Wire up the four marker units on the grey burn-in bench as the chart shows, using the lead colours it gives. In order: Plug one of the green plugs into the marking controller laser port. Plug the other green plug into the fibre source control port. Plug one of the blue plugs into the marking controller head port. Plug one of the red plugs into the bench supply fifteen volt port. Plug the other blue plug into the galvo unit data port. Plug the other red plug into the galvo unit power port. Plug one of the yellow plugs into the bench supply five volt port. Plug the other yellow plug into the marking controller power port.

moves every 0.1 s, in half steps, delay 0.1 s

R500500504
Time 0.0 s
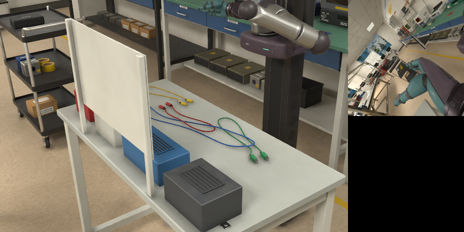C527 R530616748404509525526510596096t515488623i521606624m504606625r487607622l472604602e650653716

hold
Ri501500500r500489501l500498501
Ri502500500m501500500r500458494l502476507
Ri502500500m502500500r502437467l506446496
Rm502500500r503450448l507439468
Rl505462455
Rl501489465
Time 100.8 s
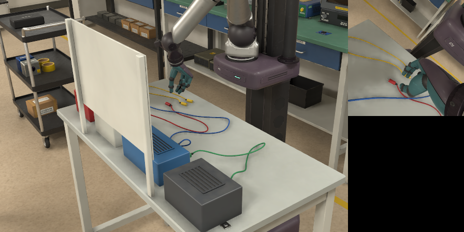C527 R496689688468594490572531562023t515527624i523566625m507566625r490541566l479539560e550565659

hold
hold
hold
R500500504
R498500504
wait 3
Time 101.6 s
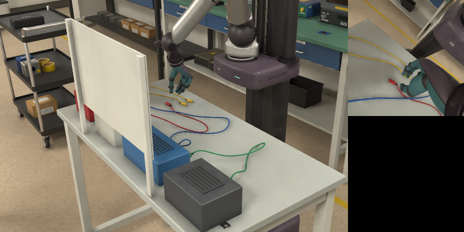C527 R495689688468594490572531562023t515527624i523566625m507566625r490541566l479539560e549565659

R488508499505500486500
R474520496510500471500
R460540494515500457500
R456556493517500451500
R464562496513500459500
R476560499508500470500
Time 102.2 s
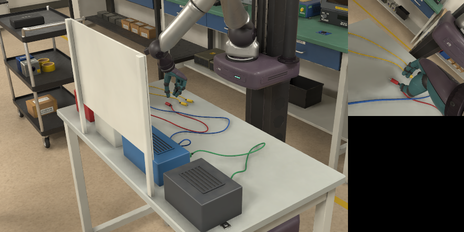C527 R491694687486599496576513564023t515527624i523566625m507566625r490541566l479539560e537576652

R490546501503500484500
R496532502
R500516502500500498500
R500508502
hold
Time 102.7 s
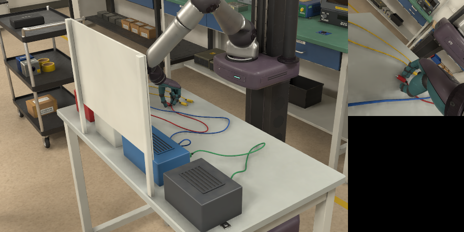C527 R489703687500600500577500564023t515527624i523566625m507566625r490541566l479539560e526587648

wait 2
Rt500504500i500495500m500495500
hold
Ri500495500m500495500
Rt500504500i500495500m500495500
Ri500495500m500495500
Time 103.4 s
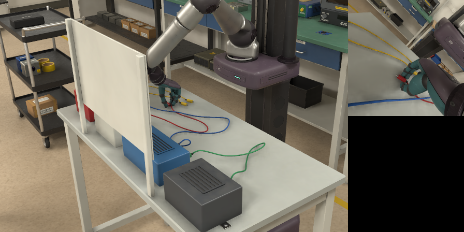C527 R488703687500600500577500564016t515530624i523562625m507561625r490541566l479539560e526587648

Rt500504500i500494500m500495500
Rt500504500i500494500m500495500
Rt501500500i500497500m500494500
Rt501507498i499496498m499497498r500500499
Rt502514496i498494497m499495497r500500497l500500497
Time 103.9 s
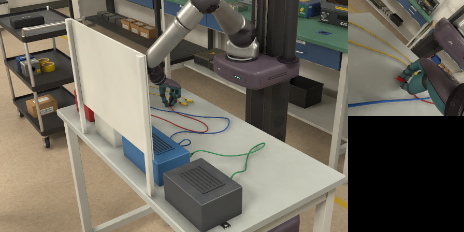C527 R489703687500600500577500564009t515532625i524556626m507555626r490541566l479539560e526587648

Rt502521492i498492496m499494495
Rt502520493r500500497
R500488502500498500500i499490496m500492496r500500497l501501498
R496464504498494502500l501501498
R484440505495480510500r500500497l501501498
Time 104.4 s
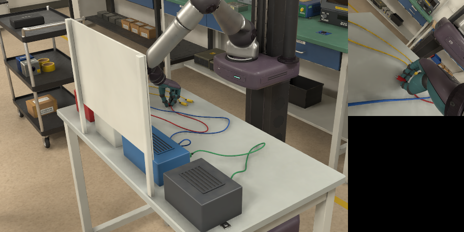C527 R488703687500600500577500564006t515534624i524556625m506554625r490540562l479540556e526587648

R469428508491462517500l500500498
R455432511488446525500i497491497r500501497l500500498
R447446513488438527500
R443462515488434529500r500501497l500501498
R441476514488434531500
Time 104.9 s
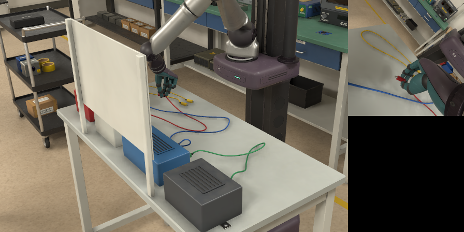C527 R482691688489599493558512581006t514534624i524555625m507555625r490541559l479540553e535576653

R441484514486434531500
R439490514486434531500r500501499l500501499
R437494514486434531500
R431498514486432531500
R423504511486432531500
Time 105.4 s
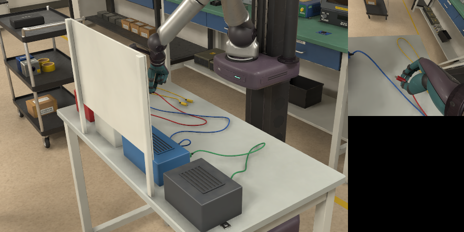C527 R469688689476594476513528595006t514534624i524555625m507554625r490542556l478542551e539568660

R411510507486432531500
R406516502486440529500
R406520496489454523500
R420520493493468518500
R440518490
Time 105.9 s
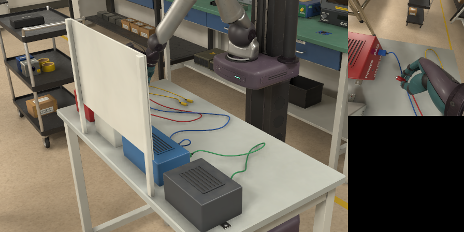C527 R452690689474586457466534588006t514534624i524555625m507554625r490542556l478542551e527565676

R464514492498492506500
hold
R494504500
hold
R500500502
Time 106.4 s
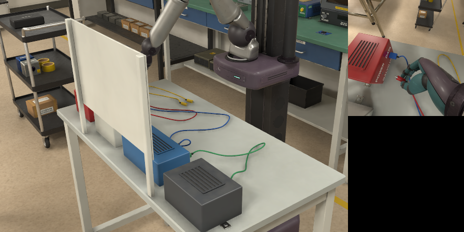C527 R444692688473584453458534584006t514534624i524555625m507554625r490542556l478542551e521568679

hold
hold
R494498500505496490500
R488498497509492479500
R478498493516488467500e480512507
R474500492518486461500e470520504
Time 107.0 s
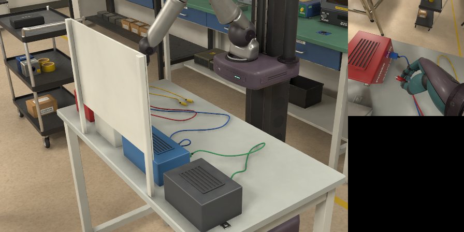C527 R443692687480587455458534584006t514534624i524555625m507554625r490542556l478542551e520568679

R470498492521486457500e462530502
R472498492521484455500
R474500492519486459500
R480500493516488465500
R484500495512492475500
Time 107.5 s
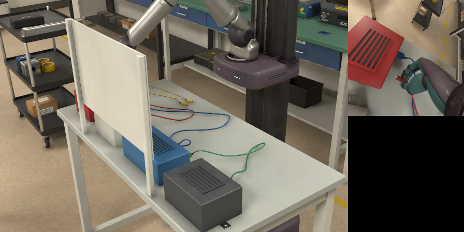C527 R439693686510594467459534585006t514534624i524556625m507554625r490542556l478542551e513573680

R490500495509494483500
hold
hold
hold
hold
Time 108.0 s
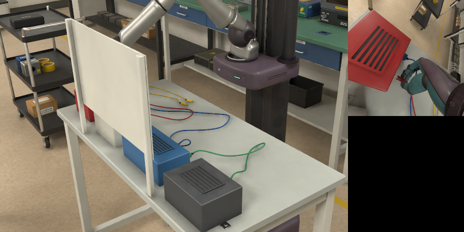C527 R437693685520594472460534585006t514534624i524556625m507554625r490542556l478542551e509578679

R492498496500498498500
R485498489
R481498487
R483498489502500498500
R486498493
R488498493
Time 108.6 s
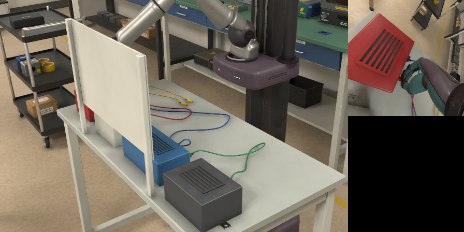C527 R435693684521594472460534585006t514534624i524556625m507554625r490542556l478542551e507580678

R490498493
R490498493
hold
hold
hold
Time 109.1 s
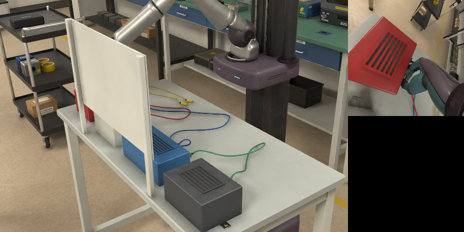C527 R433693682522594473460534585006t514534624i524555625m507555625r490542556l478542551e506582677

R492498494t503522492i498489496m499490495r499501499
R487498489t504524491i497487495m498488494
R485498485t504525490
R483498483m499487494
R483496483t506525490i498487494
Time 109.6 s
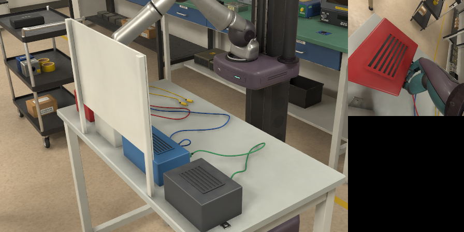C527 R432693682523594474461533586005t512535624i523555626m505555625r489543556l478542551e505583677

R483496483
hold
hold
R493494490
R497494492
hold
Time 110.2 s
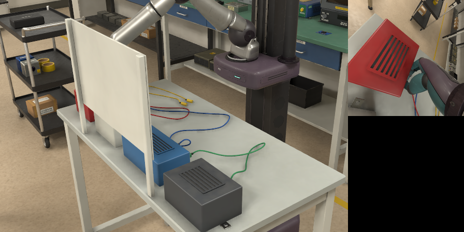C527 R431693681523594474461533586005t512535624i524555625m507556626r489543556l478542551e504584677

R497496492
hold
hold
R500496496
R504496500
R506496500
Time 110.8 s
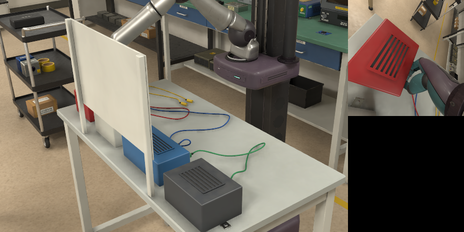C527 R431693681523594474461533586005t513536624i524555625m508555626r489543556l478542551e505583677

R508496502
hold
hold
hold
Ri497486495
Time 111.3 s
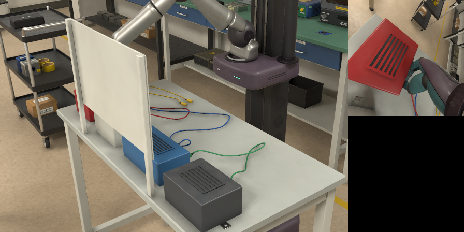C527 R432693681522594473460534585005t515535624i524555625m508555626r489543556l478542551e506582677

Rt502518494i498491497m498492495r500499502l500499501
Rt501504498i499502499m499502498r501498506l501498505
Rt500494500i500510500m500510499r500499506l501497506
Rt500492501i500510500m500511500r500499507l501498506
Rt500491501i499508500m499509501r500499505l500499504
Rt500496501i499503500m499503501l500500502
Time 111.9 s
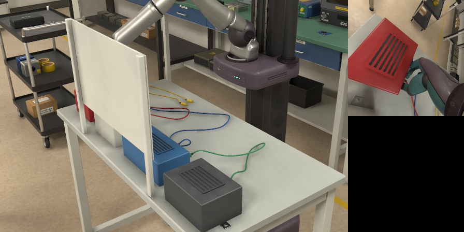C527 R432693682522594473460534585020t515530624i524565626m507565625r490541564l479539558e506582677

Rt500499500i499500500m499500500l500500501
Rt500501500i500499500
R500494502
R502484506500500504500
R513452519501498518500
R528422534504496536500
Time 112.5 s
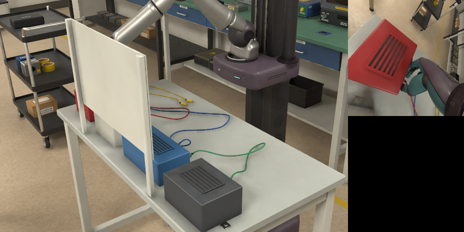C527 R432692682521594473460533585023t515528625i524566626m506566625r490540566l478539559e506581677

R550414537507492557500
R566428534506488566500
R583448525499472556500
R589460522490456535500
R581470519486446507500
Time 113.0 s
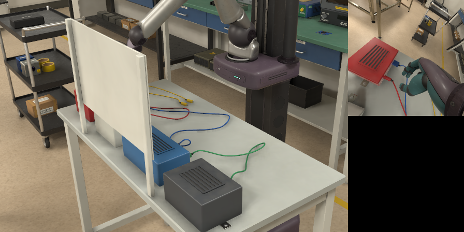C527 R441678688489596476443514581023t515528625i524566626m506566625r490540566l478539559e527566674

R565478516485442487500e528446636
R551482511486438473500e508464637
R546482507486434465500e498480622
R548484503488430465500e497490606
R550486501490426467500e496496590
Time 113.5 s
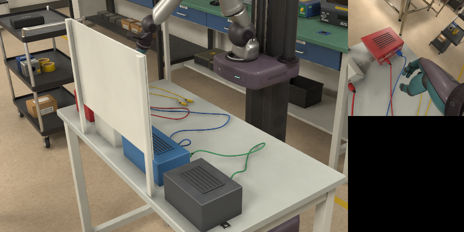C527 R454675690508594467420526555023t515528625i524566626m506566625r490540566l478539559e534556697

R556492501493424476500
R560494502495422484500
R564500500494420494500
R566502500492420502500
R566508502489422511500
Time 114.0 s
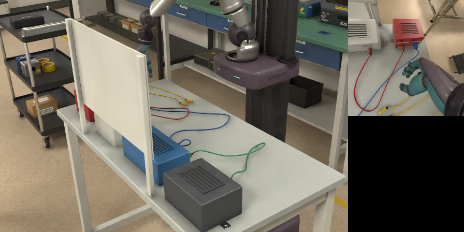C527 R467673691539589477409541503023t515528625i524566626m506566625r490540566l478539559e535555711

R568510504483424517500
R566514506476428525500
R566518506470432528500
R570528508466434532500
R576538509464438534500e509544647
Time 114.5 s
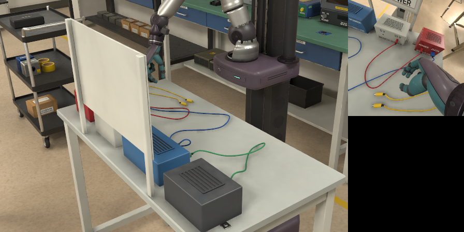C527 R480676692536592485415526454023t515528625i524566626m506566625r490540566l478539559e539555724

R578550509466446530500
R576558509472460524500
R564554506483474517500
R548544503491486509500
R530528500
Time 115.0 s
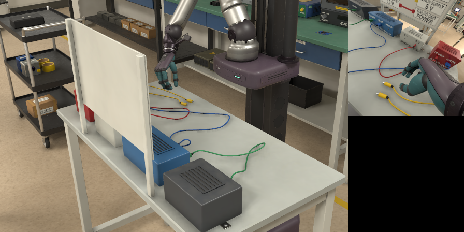C527 R494686693526594477432501427023t515528625i524566626m506566625r490540566l478539559e540566751

hold
hold
hold
R502500500
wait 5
R502502500
hold
hold
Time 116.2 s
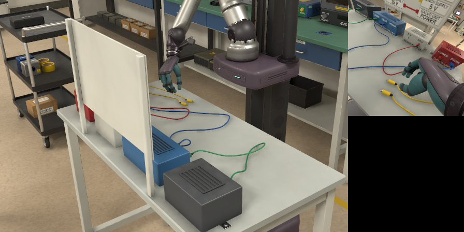C527 R496689693526594477433500426023t515528625i524566626m506566625r490540566l478539559e539569756

hold
R511508491509500511500
R523520481521500523500
R536538474530500534500
R542552473536500540500
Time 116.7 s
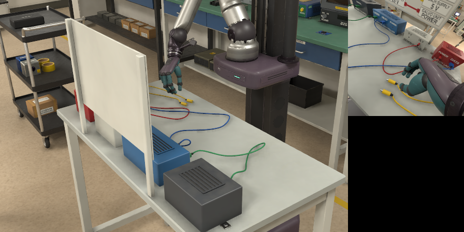C527 R497691692521596481433500426023t515528625i524566626m506566625r490540566l478539559e540570757

R535556478530500534500
R525550484520500525500
R513540491511502515500
R506530494
R502518498504500502500
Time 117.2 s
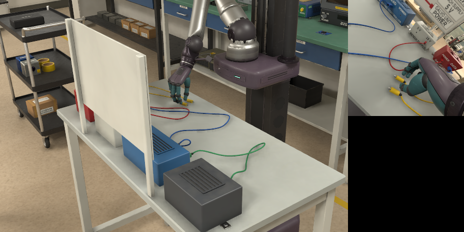C527 R503701689501600498433500426023t515528625i524566626m506566625r490540566l478539559e535587772

hold
hold
hold
hold
Rt500505500i500495500m500495500
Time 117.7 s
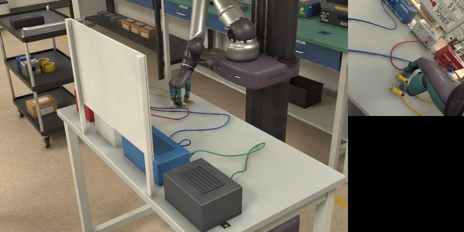C527 R503703689501600500433500426023t515528625i524566626m506566625r490540566l478539559e533590773

hold
Rt500506500i500494500m500495500
Rt500506500i500494500m500495500
Rt500507499i500494500m500495500
Rt500508499i500494500m500495500
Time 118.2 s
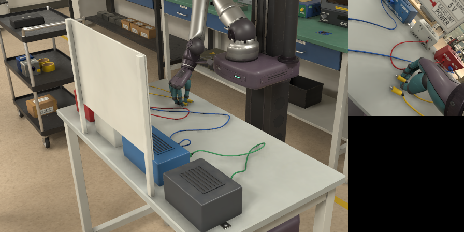C527 R503703689501600500433501426012t515532625i524558626m506559625r490540566l478539559e533590773

Rt500503499i500499499m500495500
Rt500503499i500498499m500499500
Rt500510497i499494498m500497498
Rt501517494i498490497m500495496r500500497l501501498
Rt502522492i497488496m499492495
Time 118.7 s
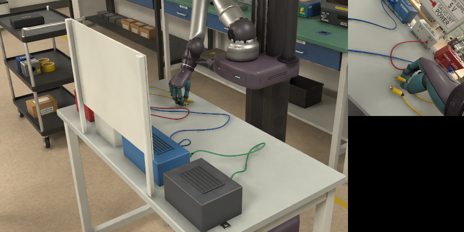C527 R503703689501600500433500426007t515533625i524556626m506556625r490540566l478539559e533590773

Rm499492496r500500497l501501497
R500488498500502500500t503520493r500500497
R498464498500504500500l500500498
R495436490498516496500r500500497l500500498e541416450
R489414477497534492500e551386421
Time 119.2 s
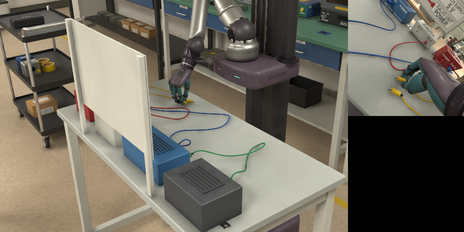C527 R502700688501600500432500427006t514535624i524556626m506556625r490540561l479540555e533588772

R484416463495552486500r500501497l500501498
R483434455493564484500
R481458451491568481500r500501498l500501498
R479474451489570481500e457480447
R477482452489572483500e445496457
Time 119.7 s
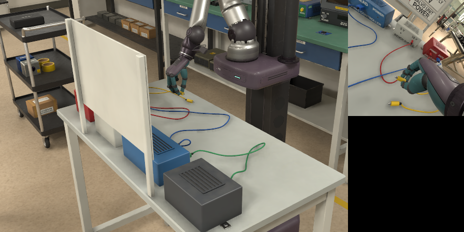C527 R500687681509599494410506456006t514535624i524556626m506556625r490541557l478541552e539569756

R477486452487572483500r499501499l500501499e438506460
R479488453487572485500e436510460
R481490453485572485500
R483494453485572487500r500501499
R483496453483572489500
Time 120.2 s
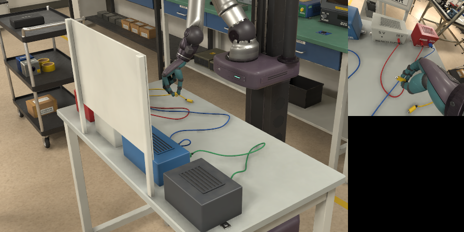C527 R495684672514597481401514498006t514535624i524556626m506556625r490542556l478542551e527569747

R483498453483572491500e435520450
R483500453480572495500e437522448
R483502453480572497500e437524444
R485504453480572499500e438524438
R485506453480570499500
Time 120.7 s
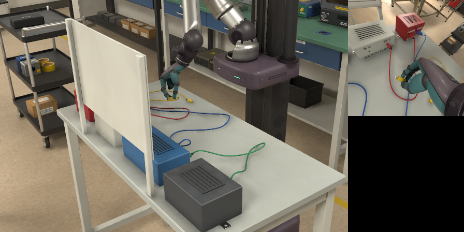C527 R491684661503592462415523547006t514535624i524556626m506556625r490543556l478542551e515573738

R485508451480572501500
R476516442480570503500
R464524428480570503500
R453532421484558503500
R449536423488542503500e439562416
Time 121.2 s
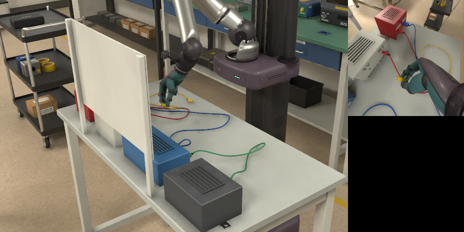C527 R485687649482586453445531578006t514535624i524556626m506556625r490543556l478542551e502579722

R454532437494526502500
R465524456
R478514475
hold
R496502496
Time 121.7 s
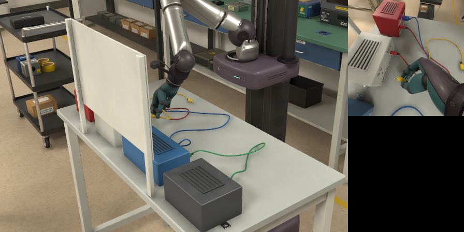C527 R477692638474584453458534584006t514535624i524556626m506556625r490543556l478542551e494589710

R500500500
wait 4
R502498502
R502496502
hold
hold
hold
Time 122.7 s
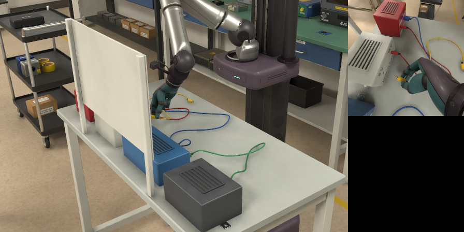C527 R476692638474584453458534584006t514535624i524556626m506556625r490543556l478542551e493589709

R494498500505498490500
R484500495509496479500
R474500492514492467500
R469500490519490459500
R467500488521488455500
R467500488521488453500
